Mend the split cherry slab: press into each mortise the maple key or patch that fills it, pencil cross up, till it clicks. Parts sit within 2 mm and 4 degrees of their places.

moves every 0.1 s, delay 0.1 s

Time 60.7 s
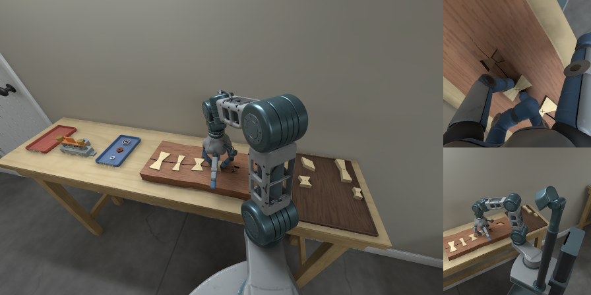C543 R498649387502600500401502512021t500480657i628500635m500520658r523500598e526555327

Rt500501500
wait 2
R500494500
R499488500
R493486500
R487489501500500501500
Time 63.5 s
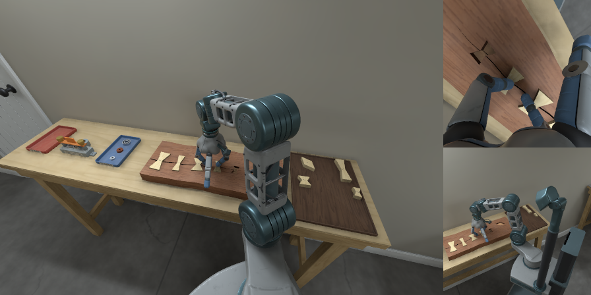C543 R492648388501600501401501512028t500478655i624500638m500525658r376500638e523556329

Rt500496504
hold
R500505500t500501502m500495500
R504496499500500502500t500500501m500498499
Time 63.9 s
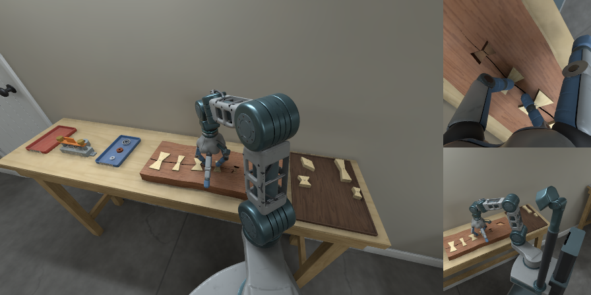C543 R492648387502600500401502512028t500478656i624500638m500524658r376500638e523556329

R516489497t500506497i498500502m500486494r501500501
R531485494500502502500t500518490i495500504m500471483r504500504
R544488491500502501500t500525485i493500506m500463474r507500506
R551494490500502500500t500495504i501500499m500508505r499500499
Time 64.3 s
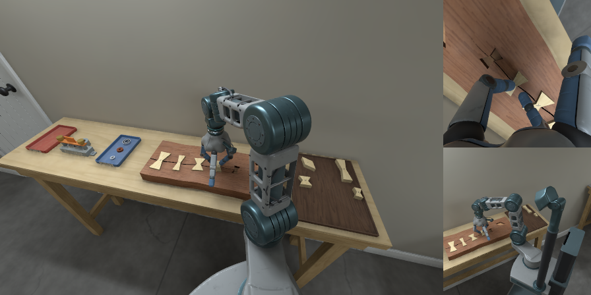C543 R501643385500600501401500513000t500489651i621500640m500506649r378500640e531554322

R555498489500503500500t500491505i499500501m500512507r500500499
R557499489500503500500t500490506i505500496m500517509r495500496
R557500489500503500500
R557500489499503500500m500505503
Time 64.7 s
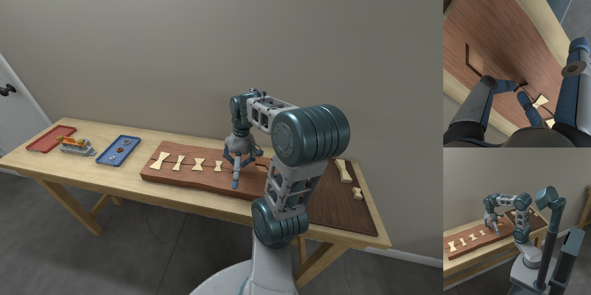C543 R524642381500600501401499517017t500481657i622500640m500517656r377500639e542554313

R556500489499503499500
R556500489500503499500e521500487
R556500489500503499500
R557500488500502500500
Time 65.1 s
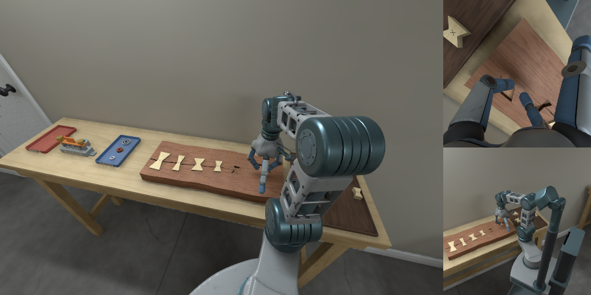C543 R548643376500600501402500521021t500480657i624500638m500520658r376500638e551554307

R556500489500503500500
R556500489500503499500
R556500489500503499500
R556500489500503499500
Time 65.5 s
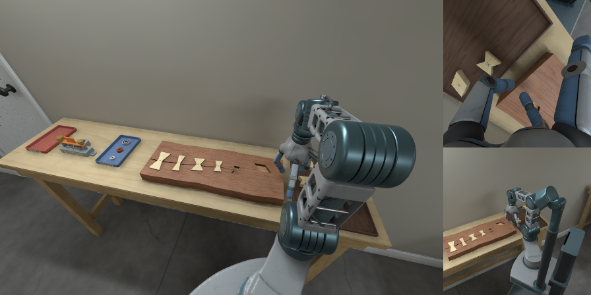C543 R575643371500600501403499525021t500480657i624500638m500520658r376500638e557554305

R556500488500503500500
R556500489500503500500
R556500489500503499500
R556500489
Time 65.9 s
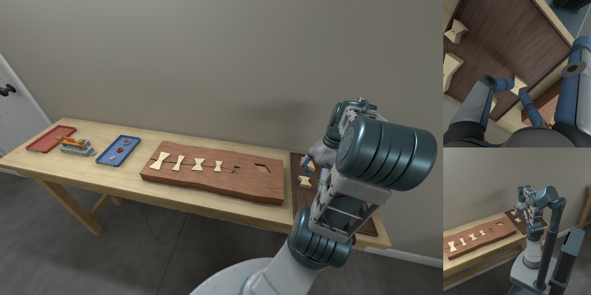C543 R596643367499600501404499529021t500480658i624500638m500520658r376500638e566554306

R556500489500503499500
R556500489
R552502489500503499500
R546504491
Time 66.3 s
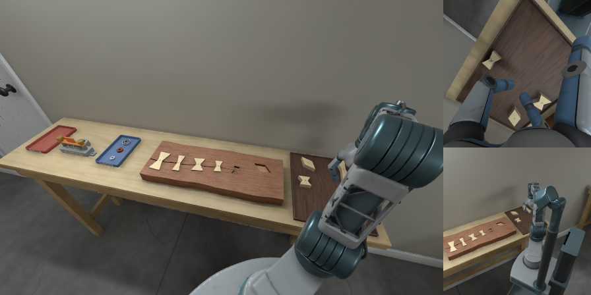C543 R623643361499600500405499533021t500480658i624500638m500520658r376500638e577556310

R536508493500502499500
R524513495
R513512498
hold
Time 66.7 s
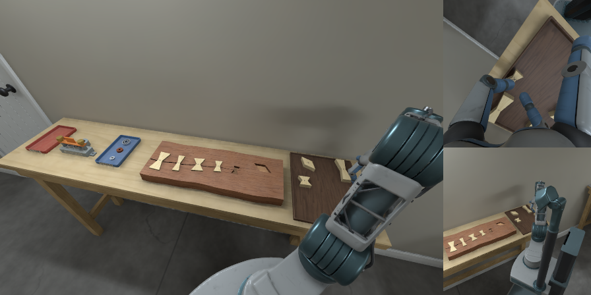C543 R634647359500600500406500534021t500480658i624500638m500520658r376500638e585559312

hold
R499500500
hold
hold
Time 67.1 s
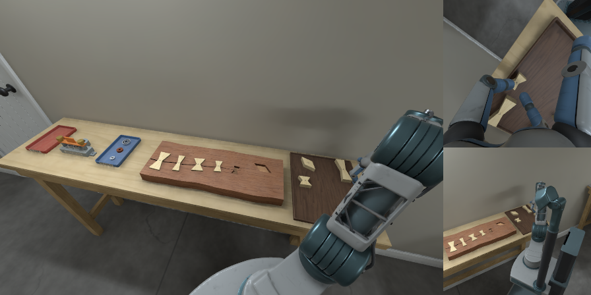C543 R634648359500600500406500534021t500480658i624500638m500520658r376500638e585559312

R500506500500501500500
R500513500
R500518500
R500518500
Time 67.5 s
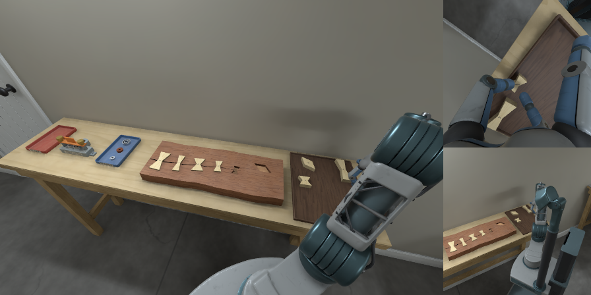C543 R634653359500600500406500535021t500480658i624500638m500520658r376500638e586559313

R500515500
R500511500
R500506500
hold
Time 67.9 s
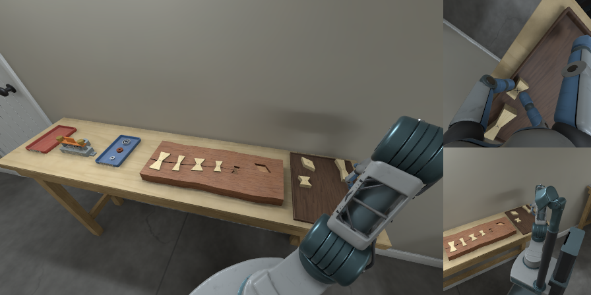C543 R635657359500600500406500535021t500480657i624500638m500520658r376500638e587560314

hold
Rt500505500m500494500
hold
Rt500505500m500494500
Rt500505500m500494499
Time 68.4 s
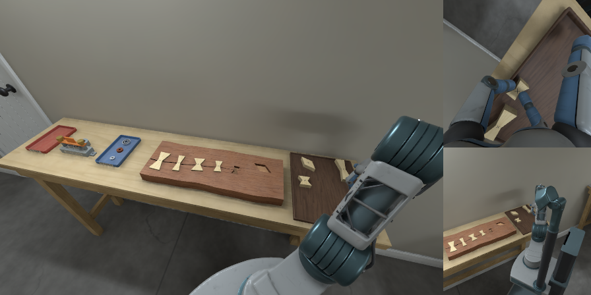C543 R635657359500600500406500535012t500484657i624500638m500515658r376500638e587560315

Rt500503498m500494497
Rt500510494i497500502m500484490r503500503
Rt500516489i494500505m500474482r506500506
Rt500518489i493500506m500472481r507500506
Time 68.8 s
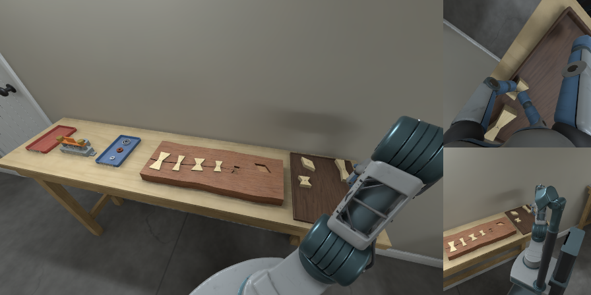C543 R635657359500600500406500535008t500486657i623500639m500513657r377500639e587560314

R500496500i493500505r507500506
R500488500i493500505r507500506
R500482500i493500505r507500505
R500481500i493500505r506500504
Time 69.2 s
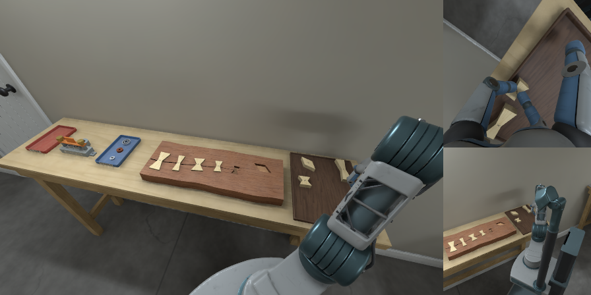C543 R635654359500600500406500535007t500487656i614500646m500512657r385500646e586559313

R500486500i493500505r505500503
R500493500i493500504r506500504
Ri493500504r507500504
Ri492500504r507500504
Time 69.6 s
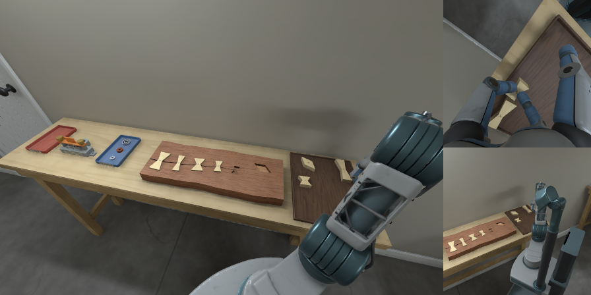C543 R635649359500600500406500535007t500487656i606500651m500512657r392500651e585559313

Ri493500504r504500502
R496495500i494500503r504500502
R490488502r504500502
R479485504500500501500
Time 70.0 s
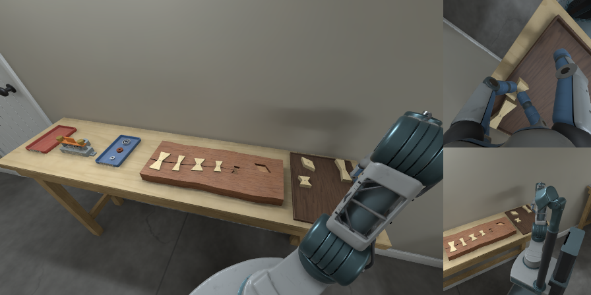C543 R633648359500600500406500535007t500487656i599500655m500512657r398500654e583558312

R466488507r503500501
R455493509
R448497511r502500501
R445499511
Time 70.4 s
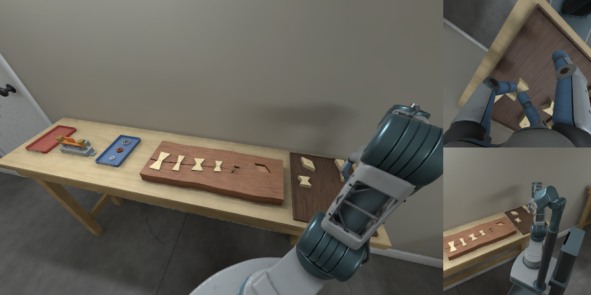C543 R618644362500600500406500535007t500487656i598500656m500512657r402500655e573555309

R444500511
R444500511500499501500
R444500512
R444500512
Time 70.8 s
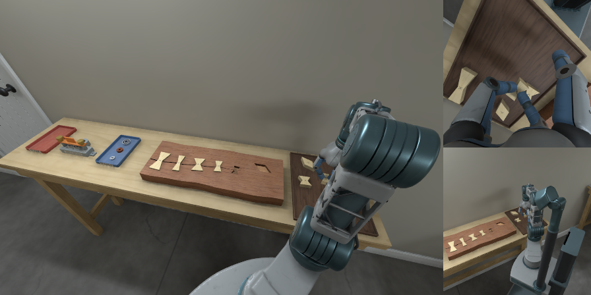C543 R595644367500600501406500535007t500487656i597500656m500512657r402500656e562554306

R444500511500500501500e484500495
R444500511
R444499511
R444500512
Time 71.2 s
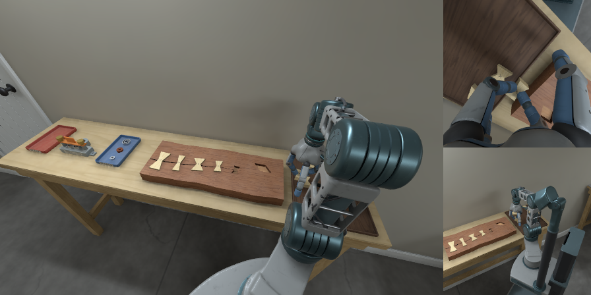C543 R568643372500600501406499535007t500487656i597500656m500512657r402500656e554554305

R444500511501499502500
R444500511
R444500512
R445500512
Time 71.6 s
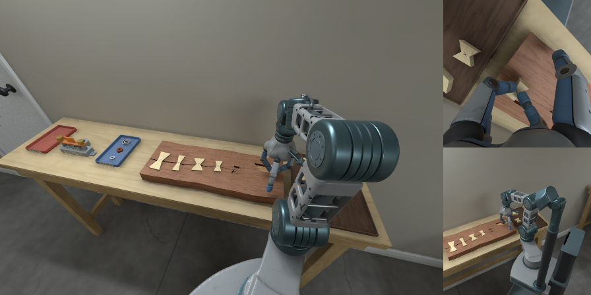C543 R547643377498600502406498534007t500487656i597500656m500512657r402500656e548554309

R447500511
R452500510
R458501509
R468502507
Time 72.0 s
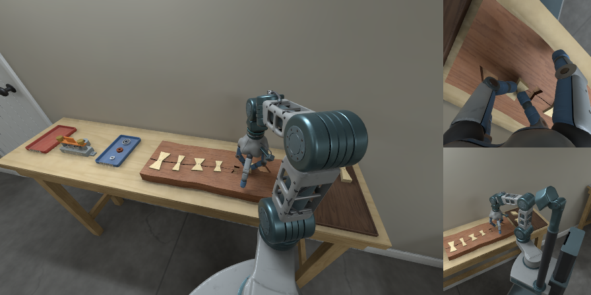C543 R525643381498600501406498534007t500487656i597500656m500512657r402500656e540554315

R477504504
R486504502
hold
hold
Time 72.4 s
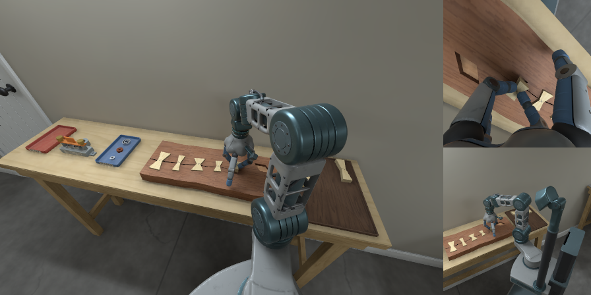C543 R516645382498600502406498534007t500487656i597500656m500512657r402500656e537554317

R501500500
hold
R500502501
R501505501500499501500
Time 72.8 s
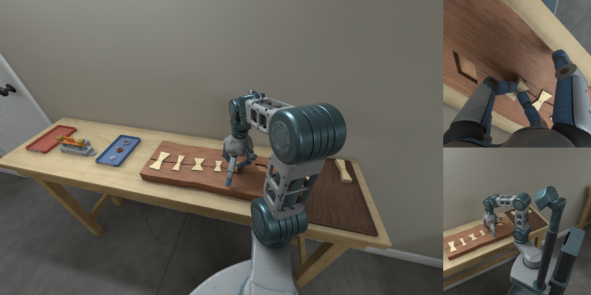C543 R516645383498600502406497534007t500487656i597500656m500512657r402500656e537554317

R501506500
R500506500
R499505500
R500506500
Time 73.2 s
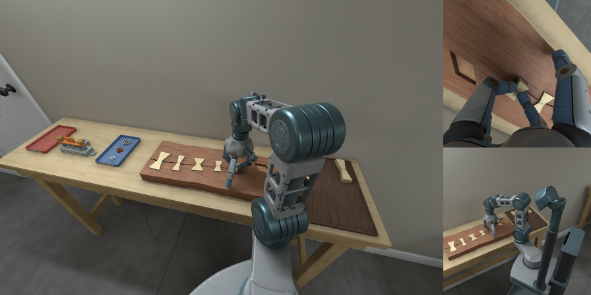C543 R516648383497600501406497533007t500487656i597500656m500512657r402500656e537554319

R500505500
hold
hold
hold
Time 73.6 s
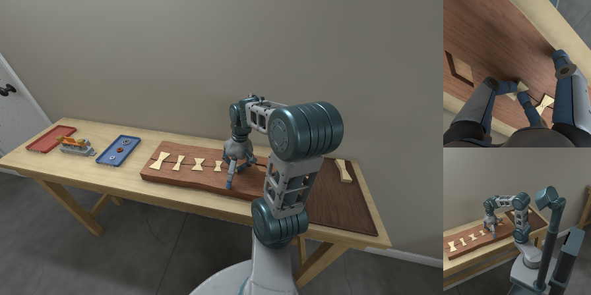C543 R516649383497600501406497533007t500487656i597500656m500513657r402500656e537554319

Rt500512494m500478487
Rt500504498m500492496
Rt500499500m500501500
Rt500497500m500503500
Rt500496500m500504500
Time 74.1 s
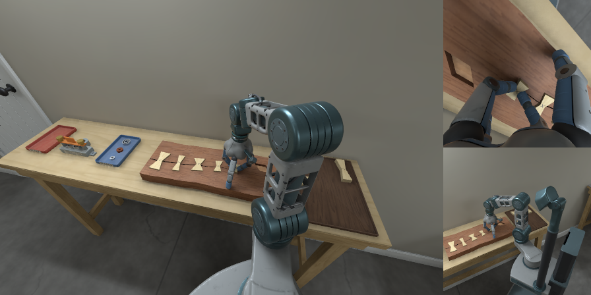C543 R516649383497600502406497533010t500485656i597500656m500514657r402500656e537554319

hold
Ri503500498m500503500r497500498
Ri514500492m500503500r486500492
R500499500t500499501i518500489r480500488
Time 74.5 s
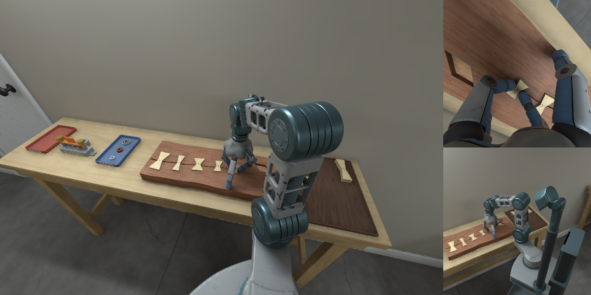C543 R516649383497600502406497533017t500482656i599500655m500518657r401500655e537554319

R500493500t500498501i516500490m500502500r483500489
R498488501i511500492r486500490
R491490503i508500494r492500493
R486495505i507500495r494500494
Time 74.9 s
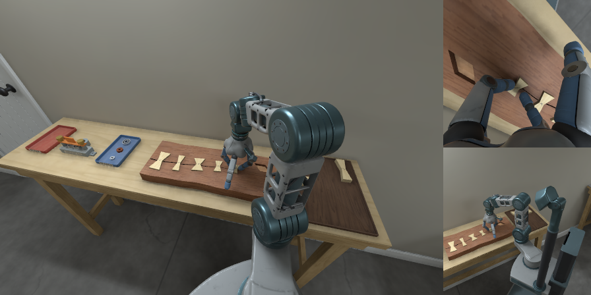C543 R516646383497600502406497533021t500480657i617500644m500520657r381500643e537554318

R487501504
R493504502i504500497
R497506501
R499508500
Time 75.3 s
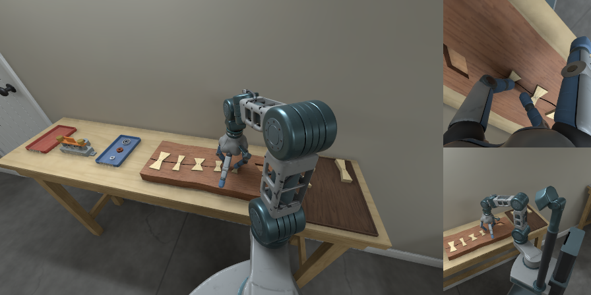C543 R511646384497600501406497533021t500480657i623500639m500520657r377500639e535554321

R500510500
R500512500
R499511500
Rt500496503
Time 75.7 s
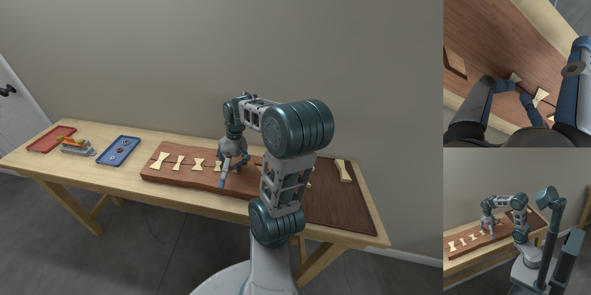C543 R512648385498600502406497534018t500483655i624500639m500520657r377500639e534554322

R497510501t500495504
Rt500494504
R498509501t500486504m500507500
R501501501500502501500t500478504m500513500
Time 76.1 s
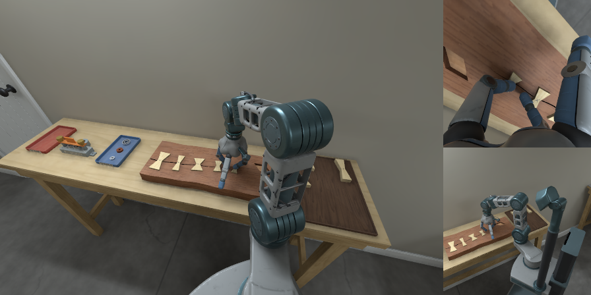C543 R511648385498600502406498534019t500483655i624500639m500520657r377500639e534554322

R507493502500505501500t500475504
R519488502500511501500t500477503
R526487503500516501500t500494500
R529491504500518500500t500506499
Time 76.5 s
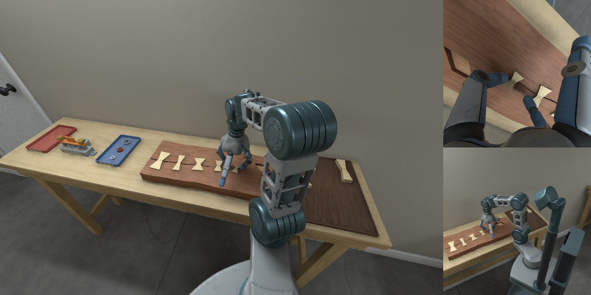C543 R518644385498600502412497547057t500457659i624500639m500533657r377500639e537554319

R530496505500518500500t500510498
R531498505500518500500
R530499505500519499500
R530500505500519499500t500501500
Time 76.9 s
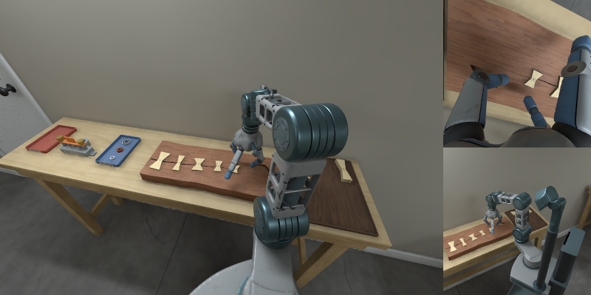C543 R529642387498600502425497566048t500466657i624500639m500533657r377500639e540554318

R530500505500518500500
R531500504500518500500
R530500504499519500500
R530500505499519499500
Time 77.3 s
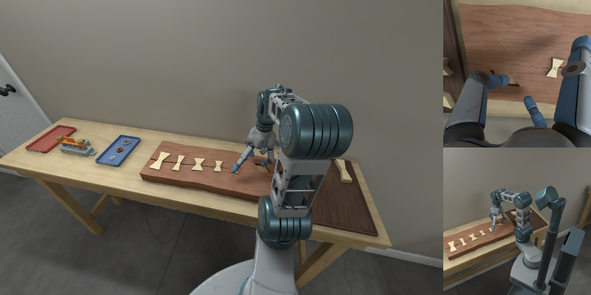C543 R542643389499600502446498584047t500467657i624500639m500533657r376500639e543554320

R531500505500518499500
R530501505500518500500
R530500504500518500500
R530500505500518499500
